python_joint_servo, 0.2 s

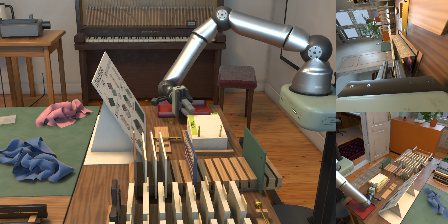R joints 27 70 29 85 41 81 131, 529 129 76, -34 93 -13, 0 -13 -99, 21. Torso joints 525. Base. Camera 689 1434 575, -5 -93 -35, -100 6 1
arm.servo_j([0.479, 1.222, 0.504, 1.491, 0.720, 1.419, 2.281])
arm.gripper.move(0.021)
torso.move(0.525)
base.move(0.000, 0.000, 0.000)

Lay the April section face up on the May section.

arm.servo_j([0.494, 1.208, 0.497, 1.474, 0.699, 1.451, 2.267])
